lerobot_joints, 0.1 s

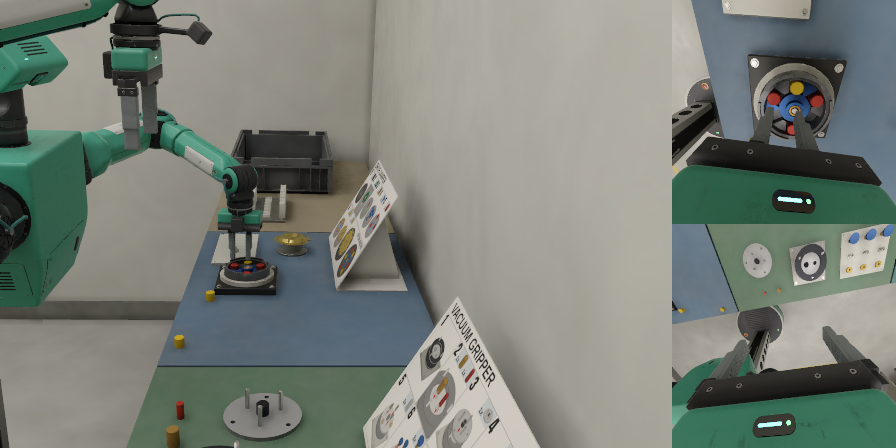R joints 4 138 26 99 -36 104 -154, 392 -368 549, 0 0 -100, 0 -100 0, 110. L joints 101 72 -112 120 -93 78 -49, 472 371 83, 0 0 -100, 99 -12 0, 30. Torso joints 640. Base. Camera 613 -1372 743, 6 95 -31, 100 -5 3
{"right_j1.pos": 4.4, "right_j2.pos": 137.6, "right_j3.pos": 26.0, "right_j4.pos": 98.8, "right_j5.pos": -36.0, "right_j6.pos": 104.1, "right_j7.pos": -154.1, "right_grip.pos": 100, "left_j1.pos": 101.2, "left_j2.pos": 71.7, "left_j3.pos": -112.4, "left_j4.pos": 119.7, "left_j5.pos": -92.9, "left_j6.pos": 78.3, "left_j7.pos": -49.1, "left_grip.pos": 27, "t1.pos": 639.6, "forward.pos": 0.0, "left.pos": 0.0, "turn_left.pos": 0.0}

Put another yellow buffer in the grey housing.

{"right_j1.pos": 4.3, "right_j2.pos": 137.6, "right_j3.pos": 26.0, "right_j4.pos": 98.8, "right_j5.pos": -36.0, "right_j6.pos": 104.1, "right_j7.pos": -154.1, "right_grip.pos": 100, "left_j1.pos": 100.3, "left_j2.pos": 69.6, "left_j3.pos": -111.7, "left_j4.pos": 124.8, "left_j5.pos": -94.0, "left_j6.pos": 78.4, "left_j7.pos": -50.4, "left_grip.pos": 40, "t1.pos": 639.6, "forward.pos": 0.0, "left.pos": 0.0, "turn_left.pos": 0.0}
